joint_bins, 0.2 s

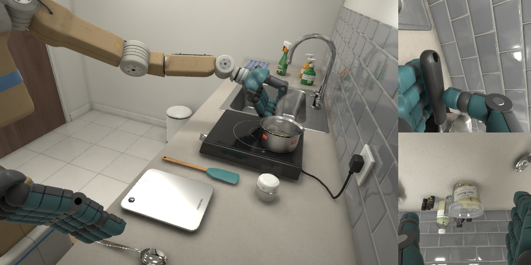R joints 23 1 128 -3 -106 -83, 570 -198 195, 69 1 -73, 1 100 2, 156, tips 0 -96 181, 43 93 184, 14 93 184, -14 93 184, -43 93 184. L joints 40 45 42 74 -26 127, 817 619 177, 94 8 -32, 33 -22 92, 28, tips 0 -20 156, 43 -74 184, 14 -74 184, -14 -74 184, -43 -74 184. Torso joints 607. Camera 788 -281 523, -28 81 -52, 93 36 6

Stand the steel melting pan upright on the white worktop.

128 128 128 128 128 128 255 128 128 128 128 128 128 128 128 128 128 128 128 128 128 128 128 128 128 128 128 128 27 128 128 128 128 137 130 128 137 130 128 137 130 128 137 130 128
